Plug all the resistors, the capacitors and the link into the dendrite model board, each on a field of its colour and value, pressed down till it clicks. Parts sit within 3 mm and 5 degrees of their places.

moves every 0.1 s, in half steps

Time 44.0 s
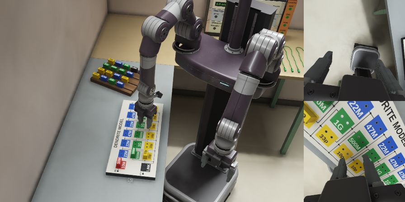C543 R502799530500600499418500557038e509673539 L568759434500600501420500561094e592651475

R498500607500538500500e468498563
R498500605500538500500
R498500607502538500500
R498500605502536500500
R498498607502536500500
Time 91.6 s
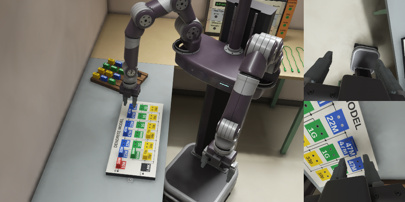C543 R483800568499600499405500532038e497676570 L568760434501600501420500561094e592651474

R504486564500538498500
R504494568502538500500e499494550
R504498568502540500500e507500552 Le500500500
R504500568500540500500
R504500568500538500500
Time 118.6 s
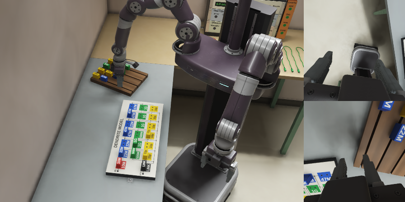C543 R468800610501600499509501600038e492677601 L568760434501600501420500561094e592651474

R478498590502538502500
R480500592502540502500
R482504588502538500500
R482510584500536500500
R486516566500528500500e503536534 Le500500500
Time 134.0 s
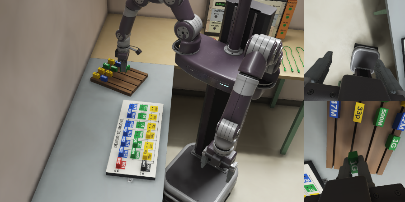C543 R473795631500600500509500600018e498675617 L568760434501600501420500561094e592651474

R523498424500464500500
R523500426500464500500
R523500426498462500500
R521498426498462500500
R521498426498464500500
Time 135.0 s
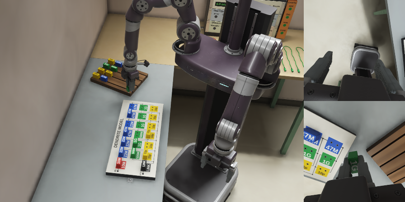C543 R483795590500600501443499582018e497669590 L568760434501600501420500561094e592651474

R521498426498462500500e511498443
R521498426498464500500e525502441 Le500500502
R521498426500464498500e525502441
R519498424500462498500e519502440
R519500424498462500500
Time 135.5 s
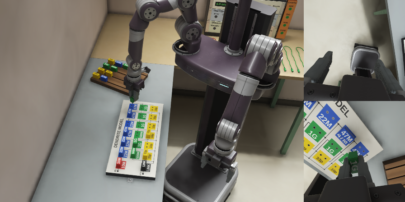C543 R488795571500600501420500560018e502669574 L568760434501600501420500561094e592651474

R521500426498464500500
R521500426498464500500
R519502424498462500500
R519508426498462500500
R518522434500464498500
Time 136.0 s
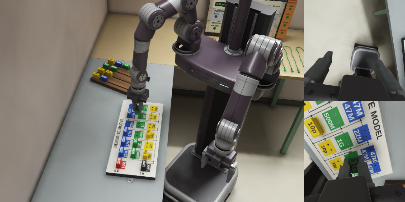C543 R494796549500600500403500526018e507671559 L568760434501600501420500561094e592651474

R515536444498466498500
R509540465498474500500
R505536486498486500500
R500522498
hold
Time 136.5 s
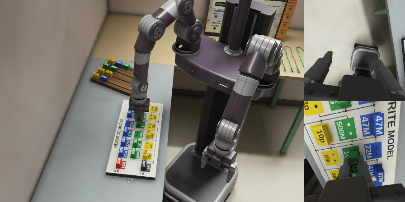C543 R495805543501600500401501511018e506680552 L568760434501600501420500561094e592651474

hold
hold
hold
R502502500
R500504502
R500506502
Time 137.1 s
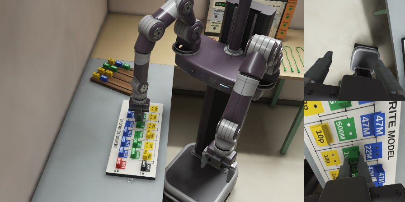C543 R495806543500600500401500511018e506680552 L568760434501600501420500561094e592651474

R500508502
R502508502
R500508502
R500508500
R502510500
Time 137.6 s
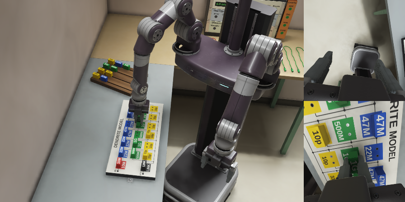C543 R495808543501600500401501511018e506682551 L568760434500600501420500561094e592651474

R502512500500498502500
R502514500e504516500 Le500500500
R502514500500500500500
R502516502
R502518502
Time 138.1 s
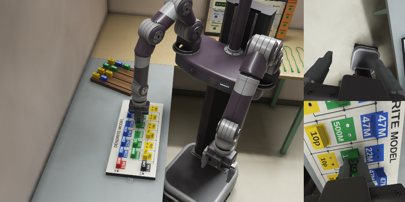C543 R495809543500600500401500511018e506684551 L568760434500600501420500561094e592652474

R500522502
R500526500
R502528500
R498500500500500500500
R500500500 L498500500
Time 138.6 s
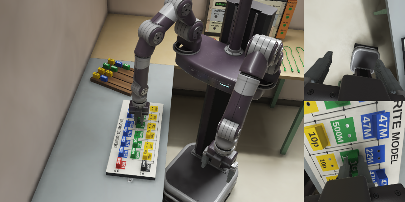C543 R495811543500600500401500511018e506686551 L569760434500600501420500561094e592652474

hold
hold
hold
hold
R500498500
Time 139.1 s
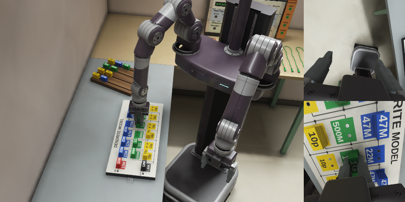C543 R495811543500600500401500511018e506685551 L568760434500600501420500561094e592652474

hold
hold
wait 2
R502498502
hold
hold
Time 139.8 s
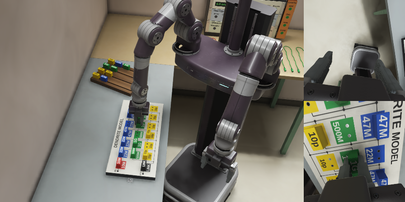C543 R495811543500600500401500511018e506685551 L568760434501600501420500561094e592651474

hold
R500498502500500500520
hold
hold
hold
R502494500
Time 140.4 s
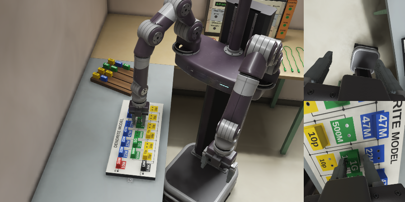C543 R495811543500600500401500511038e506685551 L568760434501600501420500561094e592651474

R502474500500504500500
R501456510500510500500
R495450533500524500500
R491456557500534500500
R489472573500538500500
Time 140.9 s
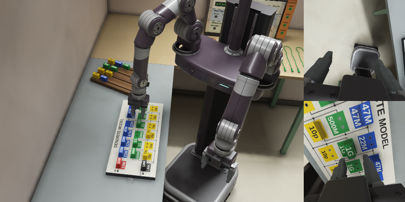C543 R494802547500600500403500523038e506676557 L568761434500600501420500561094e592651474

R488488583500540500500e488490563
R486496586500540500500e488498565
R486498586500540498500e486500566
R486498586500540500500e486500564
R488500587502540500500e486500566
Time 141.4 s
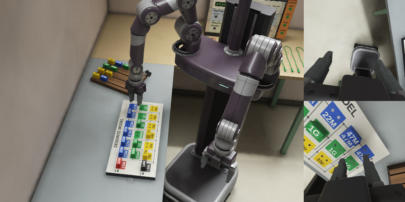C543 R490799571500600499420500559038e503674575 L568760434501600501420500561094e592652474

R490500587502538500500e484500564
R488500587502540500500e488500565
R486498586500540500500e496502565
R486500586500540500500e502504564 Le500500500
R488500587502540500500
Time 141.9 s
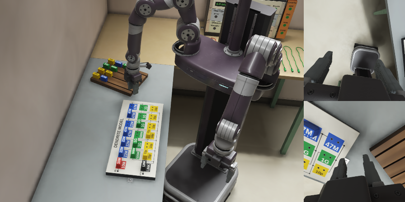C543 R486799592500600499443501582038e501674592 L568761434501600501420500561094e592652474

R488500587502540500500
R488500585502538500500
R486498586502540500500
R486498588502540500500
R488500585502540500500
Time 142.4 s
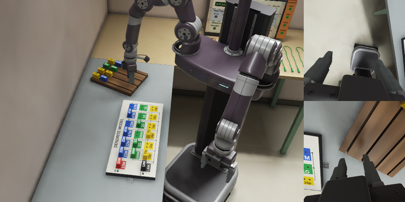C543 R482799617500600499480501598038e501676608 L568760434501600501420500561094e592652474

R488500585502540500500
R488498585502538500500
R488498587502540500500
R488500585502540500500
R488500585502540500500
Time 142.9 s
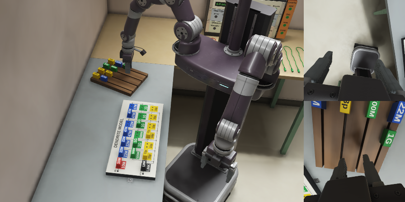C543 R478799640500600499517500599038e502680621 L568760434501600501420500561094e592652474

R488502583502538500500
R487508581502538500500
R490514571502534500500
R494520549500522500500
R498520524500512502500
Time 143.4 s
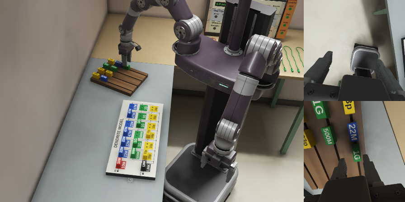C543 R475803659501600499545500589038e502688631 L568760435501600501420500561094e592652474

R501512508
hold
hold
hold
R502514502
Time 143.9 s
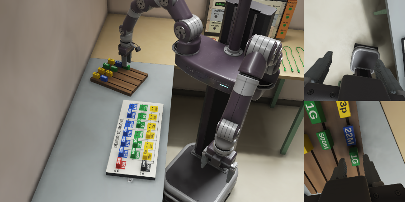C543 R475804660500600500547500588038e502690632 L568760434501600501420500560094e592652474

R504530502
R504530500
R504520498
R502510500
hold
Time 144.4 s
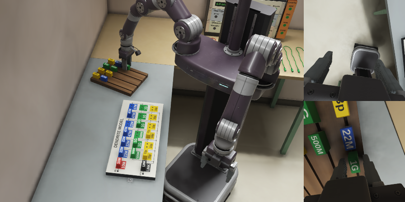C543 R475811660500600500547500588038e502695633 L568760434501600501420500561094e592652474

R502498500
hold
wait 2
R502498500500500500462
hold
hold
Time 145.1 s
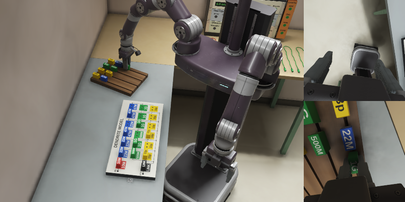C543 R475811660500600500547500588018e502695633 L568760434501600501420500561094e592652474

hold
R502486500
R502468500
R504450496500492500500
R505436488500478500500
